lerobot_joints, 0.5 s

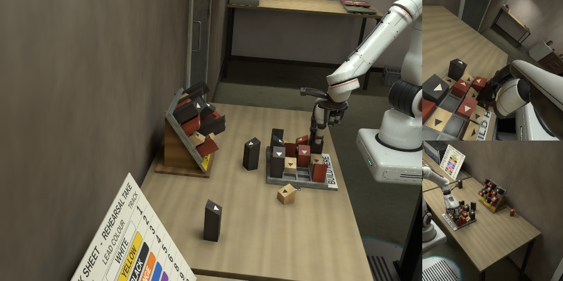R joints -32 -2 137 -57 86 120, 370 47 115, 3 -1 -100, -9 -100 1, 34, tips 21 38 177, 34 92 178, 9 93 178, -14 61 79, -31 59 72. Torso joints 508. Base. Camera 724 1580 814, 1 -90 -44, -100 -4 6
{"j1.pos": -32.1, "j2.pos": -2.1, "j3.pos": 136.5, "j4.pos": -56.6, "j5.pos": 86.0, "j6.pos": 120.1, "grip.pos": 25, "thumb_x.pos": 21.1, "thumb_y.pos": 37.8, "thumb_z.pos": 176.5, "index_x.pos": 34.0, "index_y.pos": 92.1, "index_z.pos": 178.4, "middle_x.pos": 9.1, "middle_y.pos": 93.1, "middle_z.pos": 177.7, "ring_x.pos": -14.2, "ring_y.pos": 61.0, "ring_z.pos": 79.2, "little_x.pos": -31.1, "little_y.pos": 59.2, "little_z.pos": 72.2, "t1.pos": 508.1, "forward.pos": 0.0, "left.pos": 0.0, "turn_left.pos": 0.0}

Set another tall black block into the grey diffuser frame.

{"j1.pos": -32.2, "j2.pos": -0.9, "j3.pos": 136.9, "j4.pos": -56.2, "j5.pos": 84.2, "j6.pos": 121.7, "grip.pos": 14, "thumb_x.pos": 25.4, "thumb_y.pos": 75.5, "thumb_z.pos": 163.7, "index_x.pos": 31.0, "index_y.pos": 72.1, "index_z.pos": 172.3, "middle_x.pos": 8.2, "middle_y.pos": 76.2, "middle_z.pos": 170.7, "ring_x.pos": -14.4, "ring_y.pos": 61.4, "ring_z.pos": 78.6, "little_x.pos": -30.4, "little_y.pos": 58.8, "little_z.pos": 72.9, "t1.pos": 508.1, "forward.pos": -0.1, "left.pos": -0.2, "turn_left.pos": 0.0}
